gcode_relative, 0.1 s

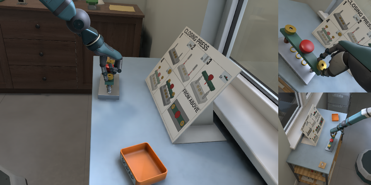R 631 -133 97, 0 0 -100, 97 -25 0, 7, tips 1 29 125, 30 58 127, 7 44 71. Camera 287 -837 502, 49 71 -51, 85 -51 10

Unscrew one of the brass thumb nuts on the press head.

G91 G1 X0.0 Y0.0 Z0.0 A0.0 B0.0 C0.0 S8.5
M100 (thumb) -0.3 -1.5 -0.4
M100 (index) -0.4 1.4 -0.3
